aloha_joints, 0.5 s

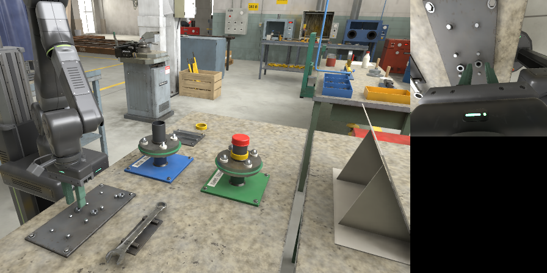R joints 25 29 113 0 38 63, 348 -208 45, 0 0 -100, -100 -4 0, 29. Torso joints 462. Base. Camera 910 -653 523, -35 85 -40, 92 39 3
[0.440, 0.506, 1.967, -0.003, 0.668, 1.093, 0.27, 0.462, 0.000, 0.000, 0.000]

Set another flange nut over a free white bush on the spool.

[0.438, 0.562, 1.982, -0.003, 0.598, 1.103, 0.27, 0.462, 0.000, 0.000, 0.000]
